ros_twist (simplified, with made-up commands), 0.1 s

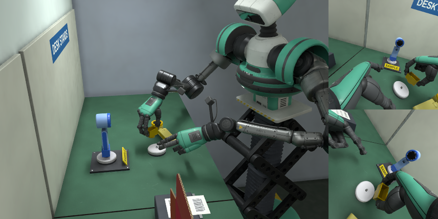R 534 -52 85, -1 0 -100, 93 37 -1, 41, tips 15 19 124, 24 75 125, 6 76 125, -10 42 57, -22 42 51. L 498 90 98, 18 -76 -63, -98 -19 -5, 96, tips 15 11 123, 23 -105 124, 7 -105 125, -10 -40 66, -21 -39 59. Base. Camera 916 1002 666, -35 -85 -40, -92 39 -1

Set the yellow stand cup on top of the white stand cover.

right_twist: {linear: {x: 0.001, y: 0.007, z: 0.003}, angular: {x: 0.00, y: 0.00, z: 0.00}}
right_gripper: {position: 0.027}
right_thumb: {thumb_x: 0.000, thumb_y: 0.000, thumb_z: 0.000}
right_index: {index_x: 0.000, index_y: 0.000, index_z: 0.000}
right_middle: {middle_x: 0.000, middle_y: 0.000, middle_z: 0.000}
right_ring: {ring_x: 0.000, ring_y: 0.000, ring_z: 0.000}
right_little: {little_x: 0.000, little_y: 0.000, little_z: 0.000}
left_twist: {linear: {x: 0.000, y: 0.000, z: 0.000}, angular: {x: 0.00, y: 0.00, z: 0.00}}
left_gripper: {position: 0.096}
left_thumb: {thumb_x: 0.000, thumb_y: 0.000, thumb_z: 0.000}
left_index: {index_x: 0.000, index_y: 0.000, index_z: 0.000}
left_middle: {middle_x: 0.000, middle_y: 0.000, middle_z: 0.000}
left_ring: {ring_x: 0.000, ring_y: 0.000, ring_z: 0.000}
left_little: {little_x: 0.000, little_y: 0.000, little_z: 0.000}
cmd_vel: {linear: {x: 0.000, y: 0.000}, angular: {z: 0.00}}
